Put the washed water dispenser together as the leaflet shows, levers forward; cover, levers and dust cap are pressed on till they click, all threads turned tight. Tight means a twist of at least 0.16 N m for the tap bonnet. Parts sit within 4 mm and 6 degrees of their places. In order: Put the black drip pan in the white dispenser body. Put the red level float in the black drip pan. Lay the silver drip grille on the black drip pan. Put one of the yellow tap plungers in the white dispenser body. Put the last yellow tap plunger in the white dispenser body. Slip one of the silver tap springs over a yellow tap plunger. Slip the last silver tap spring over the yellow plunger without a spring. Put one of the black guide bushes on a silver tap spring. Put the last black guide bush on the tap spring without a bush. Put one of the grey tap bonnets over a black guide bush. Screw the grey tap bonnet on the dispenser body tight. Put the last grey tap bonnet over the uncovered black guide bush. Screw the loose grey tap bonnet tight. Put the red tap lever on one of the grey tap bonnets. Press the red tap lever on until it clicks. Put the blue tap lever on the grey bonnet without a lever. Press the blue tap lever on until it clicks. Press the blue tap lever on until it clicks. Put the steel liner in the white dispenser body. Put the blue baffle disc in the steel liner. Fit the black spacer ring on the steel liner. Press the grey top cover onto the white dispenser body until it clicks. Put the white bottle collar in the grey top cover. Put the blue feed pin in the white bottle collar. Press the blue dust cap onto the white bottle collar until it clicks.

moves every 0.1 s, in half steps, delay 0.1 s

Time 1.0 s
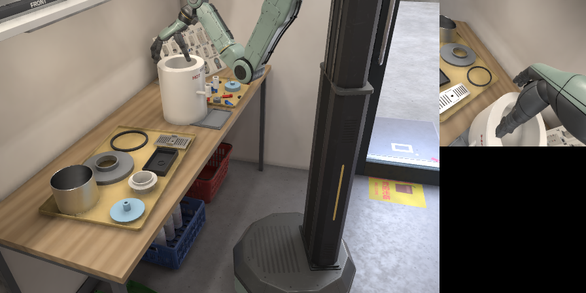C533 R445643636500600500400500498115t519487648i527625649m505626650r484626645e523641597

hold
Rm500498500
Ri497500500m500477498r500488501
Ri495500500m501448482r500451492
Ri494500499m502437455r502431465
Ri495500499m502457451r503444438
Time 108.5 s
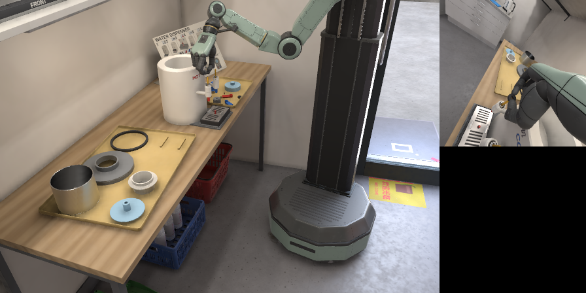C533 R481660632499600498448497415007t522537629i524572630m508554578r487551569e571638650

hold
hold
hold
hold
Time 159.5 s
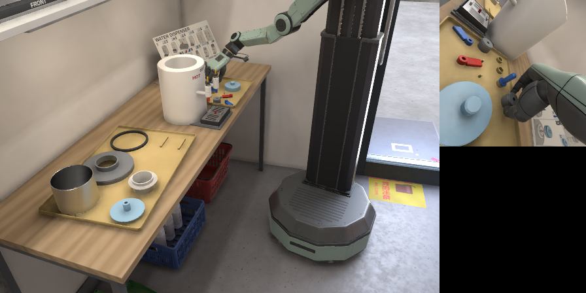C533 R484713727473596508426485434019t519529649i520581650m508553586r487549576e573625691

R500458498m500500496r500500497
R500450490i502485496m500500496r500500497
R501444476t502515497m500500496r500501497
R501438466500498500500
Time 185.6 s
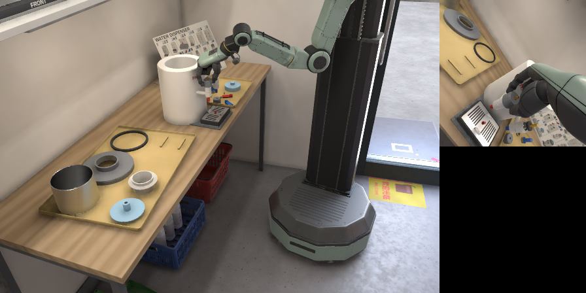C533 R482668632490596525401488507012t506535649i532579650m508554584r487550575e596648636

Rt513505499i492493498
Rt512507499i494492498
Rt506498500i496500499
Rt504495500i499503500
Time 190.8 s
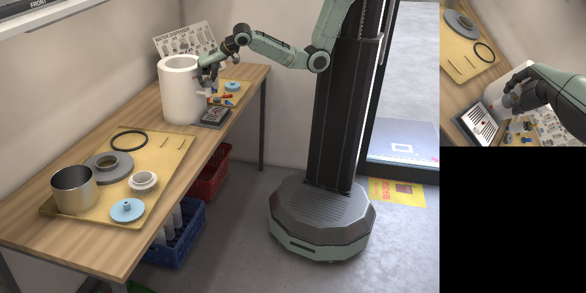C533 R482668632490596525401488507005t498539649i541573650m508554584r487550575e596648636

Ri494494498
Rt509503500i494495498
Rt510503500i492495498
Rt512503500i491496498
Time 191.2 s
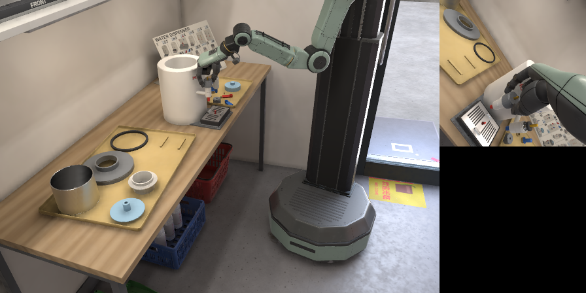C533 R482668632490596525401488507008t501537649i537575650m508554584r487550575e596648636

Rt514503499i491495497
Rt514504499i491494497
R500500500t514505498i492492497
Rt512506499i494491498
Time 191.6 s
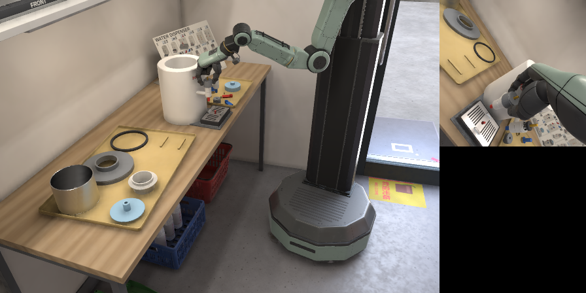C533 R482668633491596525401488507016t510533649i526581650m508554584r487550575e596648636

Rt507498500i496500499
Rt504495501i498503500
Rt503494500i499504499
Rt498497500i504502500
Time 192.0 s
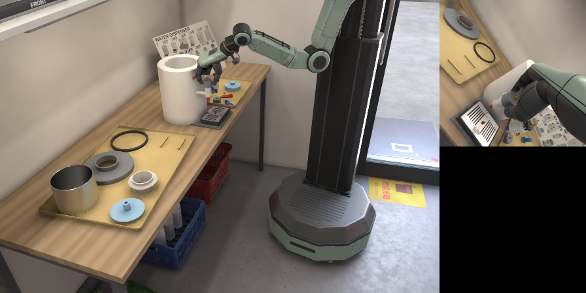C533 R482668632491596525401488507022t517528649i520584650m508554584r487550575e595648636

Rt489501500i512499500
Rt482507500i518493500
Rt482511500i517490500
Rt490510499i509490499
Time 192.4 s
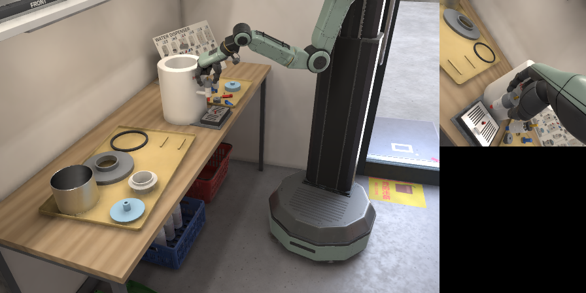C533 R482668632490596525401488507018t503530649i537581650m508554584r487550575e596648636

Rt500510500i500491499
Rt506510500i494491498
Rt508509500i494491498
Rt509505501i495494499
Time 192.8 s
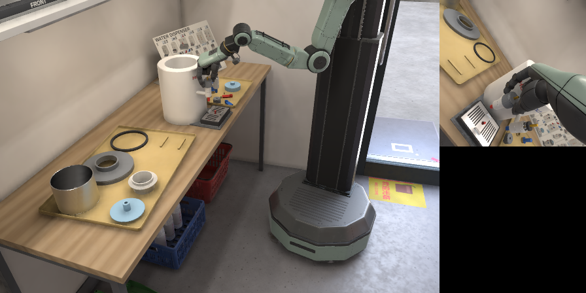C533 R482668632490596525401488507005t498539649i540572650m508554584r487550575e596648636

Ri494495499
Rt510503500i493496498
Rt511503499i492496498
Rt512503498i491495497
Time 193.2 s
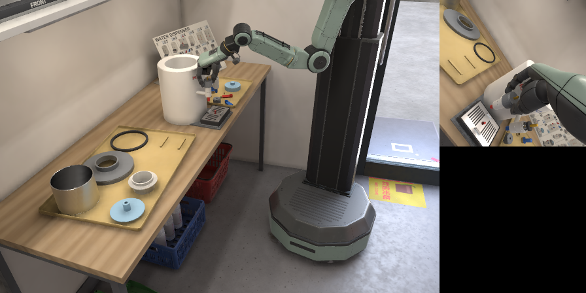C533 R482668632490596525401488507008t503537649i536576651m508554584r487550575e596648636

Rt513503498i491495497
Rt513505499i491494498
Rt513506499i493493498
Ri495492498
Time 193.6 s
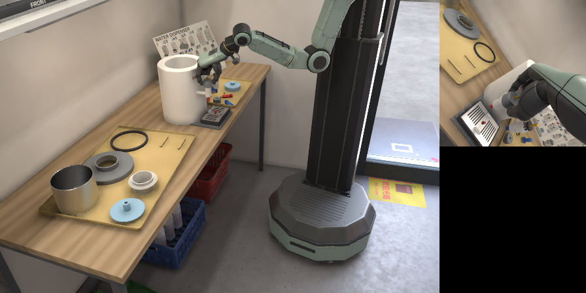C533 R482668632491596525401488507017t512532649i524581651m508554584r487550575e596648636

Rt505497500i497501499
Rt503494500i499504500
Rt501495500i502504500
Rt493499500i509501500
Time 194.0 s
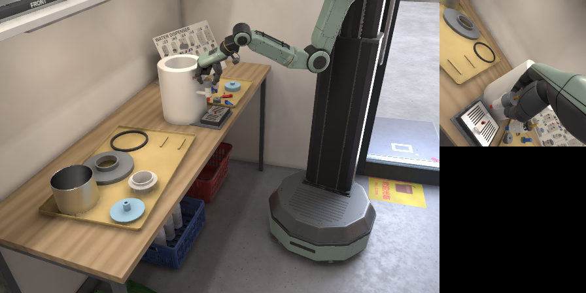C533 R482668632490596525401488507023t518527649i521584650m508554584r487550575e595648636

Rt484504500i515496500
Rt481510500i518491500
Rt486511499i512490499
Rt497510499i504491499
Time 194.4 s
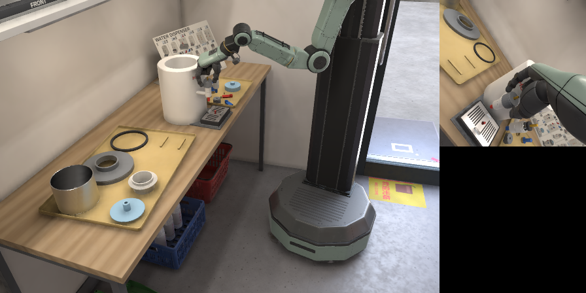C533 R482668632490596525401488507016t499532649i540579650m508554584r487550575e596648636

Rt505510500i497491499
Rt508509500i494491498
Rt508506501i494493499
Rt508505500i494494498
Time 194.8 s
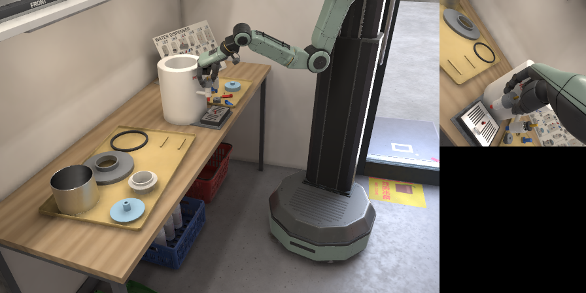C533 R482668632490596525401488507005t499539649i540572650m508554584r487550575e596648636

Rt510504500i494495498
Rt511503499i493495497
Rt512503499i491496497
Rt513503499i491495498
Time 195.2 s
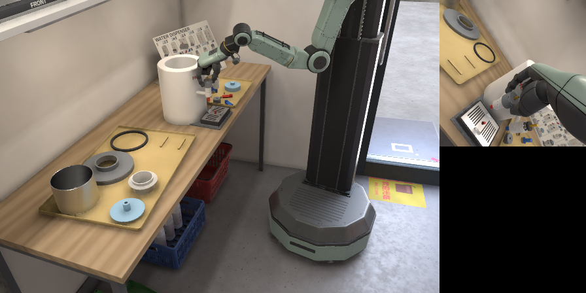C533 R482668632490596525401488507009t503537649i536576650m508554584r487550575e596648636

Rt513504499i491494498
Rt513505499i492493498
Rt512507499i494492498
Rt507497500i496501499
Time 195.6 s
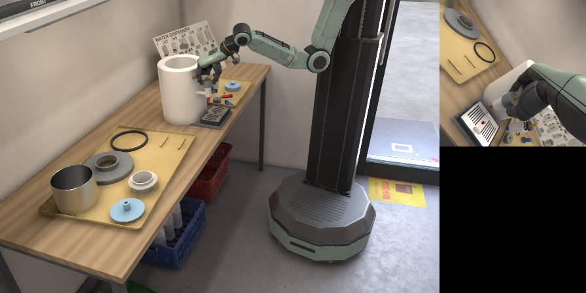C533 R482668632491596525401489507016t512532649i525581651m508554584r487550575e595648636

Rt504495500i498503499
Rt502495500i500504500
Rt495497500i505502500
Rt487502500i513498500
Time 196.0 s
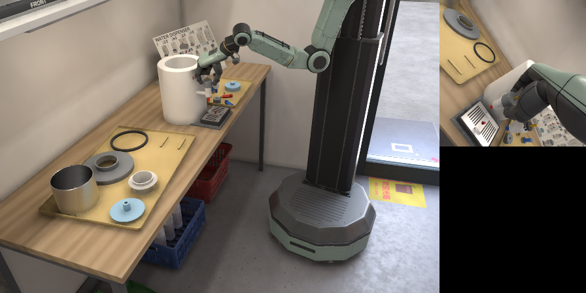C533 R482668632490596525401488507024t518526649i521585650m508554584r487550575e595648636

Rt481508500i518493500
R500502500t483511499i516490500
Rt492510499i507491499
Rt502510500i499491499
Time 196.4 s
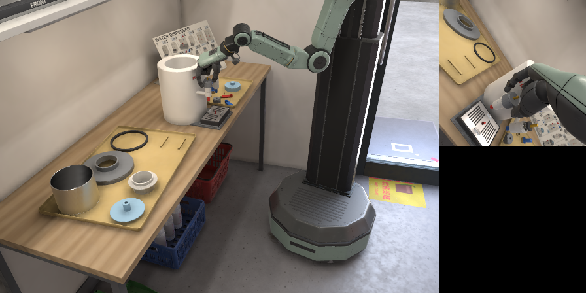C533 R482669632490596525401488507012t497534649i542577650m508554584r487550575e596648636

Rt507510500i494490498
Rt509506501i494493499
hold
Rt509504500i494494498
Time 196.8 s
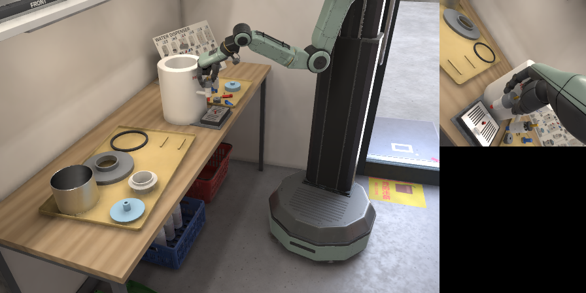C533 R482668632490596525401488507006t499539649i540573650m508554584r487550575e596648636

Rt510504500i493495498
Rt511503499i491495497
Rt513503499i491495497
Rt514504498i491494497
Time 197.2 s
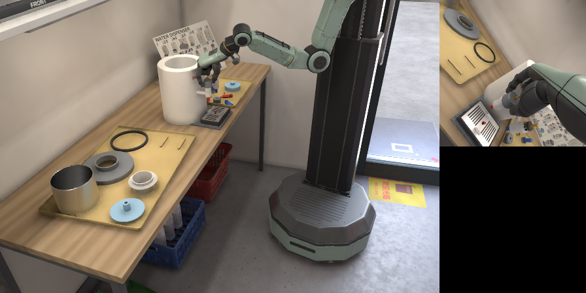C533 R482669632490596525401488507012t505535649i533578651m508554584r487550575e596648636

Rt513505499i491493498
Rt512506499i493492498
Rt507498500i495500499
Rt505496500i498502499
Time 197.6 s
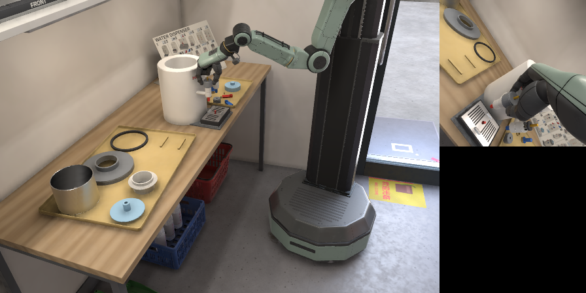C533 R482669632491596525401489507017t515531649i522582651m508554584r487550575e595648636

Rt502495500i499504499
Rt498497500i502503500
Rt490500500i510500500
Rt483505500i517494500
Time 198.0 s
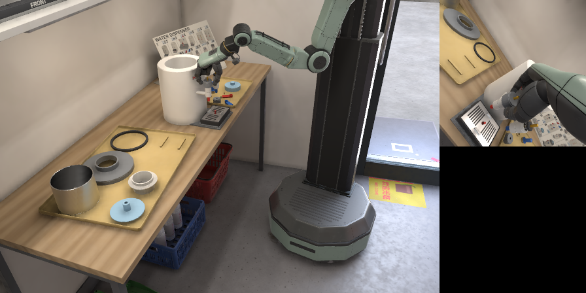C533 R482669632490596525401488507024t517526649i521585650m508554584r487550575e596648636

Rt482510500i518490500
Rt489511499i511490500
Rt498510500i501491500
Rt505510500i495491498
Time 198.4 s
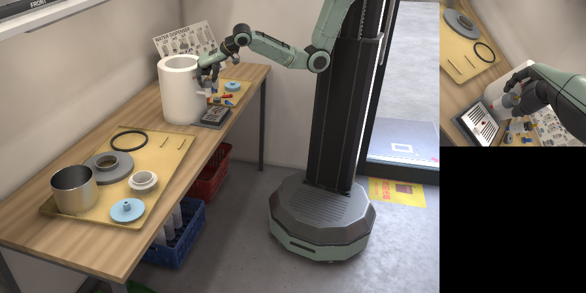C533 R482669632490596525401488507011t497535649i542576650m508554584r487550575e596648636

Rt508509500i494491498
Rt508505500i495493498
Rt508504500i494494498
Rt510503500i493495498
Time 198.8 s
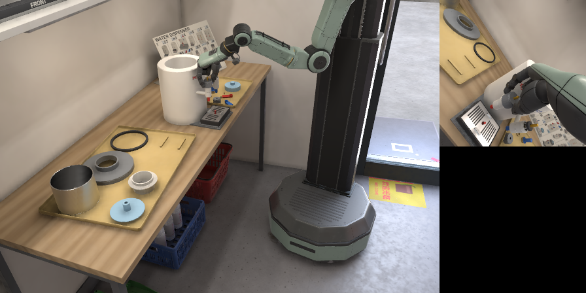C533 R482669632490596525401488507005t500539649i539573650m508554584r487550575e596648636

Rt511503500i492496498
Rt513503499i491496497
Rt514503499i491495497
Rt514504499i491494498
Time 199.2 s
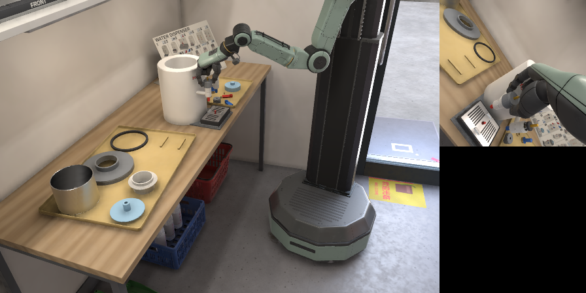C533 R482669632490596525401488507013t506535648i531579650m508554584r487550575e596648636

Rt513506499i492492498
Rt512507499
Rt506497500i497501499
R500500498t504494500i499504499
